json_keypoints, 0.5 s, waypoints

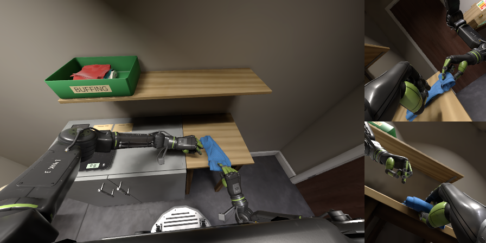R 331 -219 811, 91 23 -35, 36 0 93, 1, tips 16 37 123, 16 61 125, 6 45 63, -10 43 56, -22 42 51. L 389 -121 870, -9 -66 -75, 11 74 -66, 0, tips 21 -44 80, 18 -48 125, 6 -43 74, -10 -40 66, -22 -38 60. Base. Camera 101 -8 1441, 67 -5 -74, -8 -100 0
{"right": {"points": [222.4, -246.7, 853.4, 327.4, -219.2, 801.2, 335.1, -219.2, 821.0], "thumb": [15.7, 36.7, 122.9], "index": [16.0, 60.6, 125.2], "middle": [6.5, 45.2, 62.6], "ring": [-9.9, 43.5, 56.0], "little": [-22.1, 41.7, 50.9]}, "left": {"points": [398.9, -42.3, 959.3, 389.7, -114.0, 862.9, 387.4, -128.7, 876.2], "thumb": [20.8, -44.0, 80.2], "index": [17.7, -47.7, 124.5], "middle": [6.0, -43.5, 74.1], "ring": [-10.1, -40.3, 66.2], "little": [-21.9, -38.4, 60.2]}, "base": [0.0, 0.0, 0.000]}

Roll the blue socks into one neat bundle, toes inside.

{"right": {"points": [229.2, -247.0, 880.6, 324.9, -219.8, 812.7, 335.0, -219.7, 830.0], "thumb": [16.3, 43.1, 120.9], "index": [17.0, 50.3, 122.1], "middle": [6.5, 45.2, 62.5], "ring": [-9.9, 43.6, 55.7], "little": [-21.6, 41.5, 51.1]}, "left": {"points": [398.9, -42.4, 959.3, 389.6, -114.0, 862.9, 387.4, -128.8, 876.2], "thumb": [21.3, -44.6, 80.8], "index": [17.3, -47.7, 124.4], "middle": [5.9, -43.7, 73.9], "ring": [-10.1, -40.4, 66.5], "little": [-21.8, -38.4, 60.1]}, "base": [0.0, -0.1, 0.000]}
